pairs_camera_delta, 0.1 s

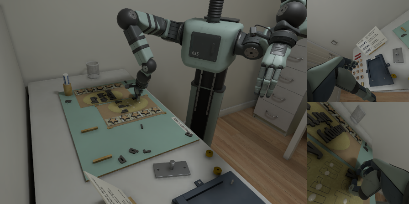R -90 -22 1160, -5 86 51, -23 -50 83, 7, tips 15 25 91, 17 51 92, 5 38 54, -9 36 47. L 304 -46 579, -5 86 51, 52 -41 75, 81, tips 13 10 103, 18 -89 104, 3 -89 105, -11 -90 102. Base. Camera 584, 5 -86 -50

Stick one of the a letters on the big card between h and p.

R: position x=+0 y=-1 z=+0 grip=-1 thumb thumb_x=+0 thumb_y=+1 thumb_z=+0 index index_x=-2 index_y=+1 index_z=+0 middle middle_x=+0 middle_y=+0 middle_z=+4 ring ring_x=+1 ring_y=-1 ring_z=+4 | L: position x=+0 y=+0 z=+0 rotation rx=-0.1 ry=+0.0 rz=-0.1 | base forward=+0 left=+0 turn_left=+0.0
